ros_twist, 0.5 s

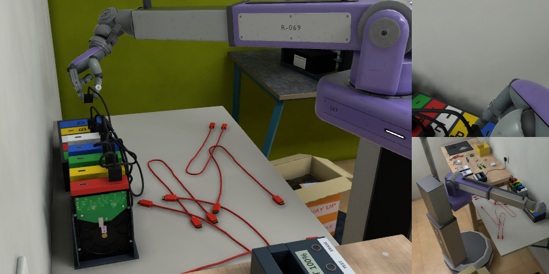R 486 -581 159, 11 57 -82, 98 -18 0, 3, tips 13 31 122, 16 65 122, 7 33 70, -8 29 64, -17 30 57. Base. Camera 912 567 604, -52 -74 -43, -82 57 2

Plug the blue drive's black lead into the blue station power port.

twist: {linear: {x: -0.001, y: 0.000, z: -0.067}, angular: {x: 0.00, y: 0.00, z: 0.00}}
gripper: {position: 0.000}
thumb: {thumb_x: 0.000, thumb_y: 0.000, thumb_z: 0.000}
index: {index_x: 0.000, index_y: 0.000, index_z: 0.000}
middle: {middle_x: 0.000, middle_y: 0.000, middle_z: 0.000}
ring: {ring_x: 0.000, ring_y: 0.000, ring_z: 0.000}
little: {little_x: 0.000, little_y: 0.000, little_z: 0.000}
cmd_vel: {linear: {x: 0.000, y: 0.000}, angular: {z: 0.000}}
